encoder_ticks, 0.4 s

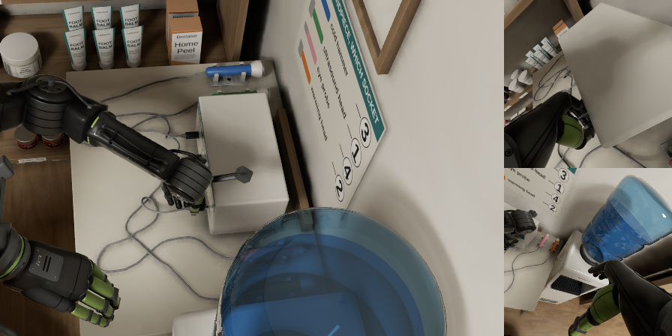R joints 109 18 -76 108 -103 103 -93, 427 3 377, 0 0 -100, 100 0 0, 96, tips 15 -12 123, 21 106 124, 4 106 125, -13 107 122, -28 104 102. L joints 63 34 -63 64 45 -104 131, 572 333 58, 11 -20 -97, 27 -94 22, 8, tips 15 -38 123, 20 -63 126, 4 -60 125, -13 -57 122, -28 -58 109. Torso joints 436. Base. Camera 598 -342 1309, 6 53 -84, 99 8 12
3293,2250,1189,3282,871,3225,989,96,15,-12,123,21,106,124,4,106,125,-13,107,122,-28,104,102,2770,2430,1328,2782,2563,864,3533,8,15,-38,123,20,-63,126,4,-60,125,-13,-57,122,-28,-58,109,436,0,0,2048

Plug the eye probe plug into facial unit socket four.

3292,2250,1188,3279,869,3224,987,96,15,-12,123,21,106,124,4,106,125,-13,107,122,-28,104,102,2780,2414,1326,2744,2557,877,3517,0,17,-58,114,20,-48,121,4,-55,123,-12,-56,121,-28,-58,109,436,0,0,2048
